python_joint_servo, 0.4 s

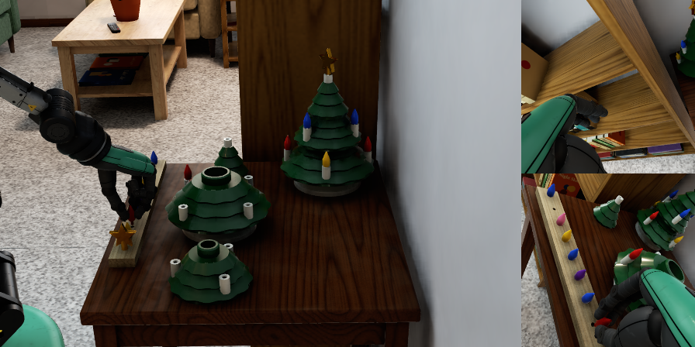R joints 40 114 -73 121 116 -11 -34, 347 -434 47, 1 -1 -100, 94 35 0, 4, tips 15 37 124, 24 55 126, 7 56 126, -10 41 61, -21 40 55. L joints 110 11 -79 95 65 -98 80, 490 -85 323, 0 0 -100, -100 0 0, 96, tips 15 12 123, 21 -106 124, 4 -106 125, -13 -107 122, -28 -104 102. Torso joints 221. Camera 170 -1526 605, 31 85 -42, 93 -36 -3
right.servo_j([0.706, 1.989, -1.272, 2.115, 2.032, -0.197, -0.598])
right.gripper.move(0.004)
right.move_thumb(0.015, 0.037, 0.124)
right.move_index(0.024, 0.055, 0.126)
right.move_middle(0.007, 0.056, 0.126)
right.move_ring(-0.010, 0.041, 0.061)
right.move_little(-0.021, 0.040, 0.055)
left.servo_j([1.913, 0.191, -1.374, 1.666, 1.133, -1.706, 1.401])
left.gripper.move(0.096)
left.move_thumb(0.015, 0.012, 0.123)
left.move_index(0.021, -0.106, 0.124)
left.move_middle(0.004, -0.106, 0.125)
left.move_ring(-0.013, -0.107, 0.122)
left.move_little(-0.028, -0.104, 0.102)
torso.move(0.221)

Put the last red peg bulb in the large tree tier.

right.servo_j([0.836, 1.966, -1.230, 1.954, 2.185, -0.422, -0.729])
right.gripper.move(0.000)
right.move_thumb(0.017, 0.047, 0.121)
right.move_index(0.023, 0.049, 0.123)
right.move_middle(0.006, 0.051, 0.123)
right.move_ring(-0.010, 0.041, 0.057)
right.move_little(-0.021, 0.041, 0.052)
left.servo_j([1.909, 0.190, -1.377, 1.663, 1.130, -1.703, 1.400])
torso.move(0.223)
